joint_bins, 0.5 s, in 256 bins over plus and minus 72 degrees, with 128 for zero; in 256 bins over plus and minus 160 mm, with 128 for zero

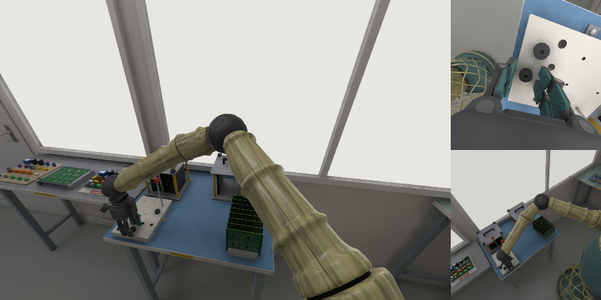R joints 108 -5 56 82 117 60 9, 715 249 903, -1 0 -100, 90 -43 -1, 44. Torso joints 679. Base. Camera 138 -24 1555, 85 -23 -48, -26 -97 0

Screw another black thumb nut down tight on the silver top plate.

128 128 128 128 128 128 128 10 128 128 128 128
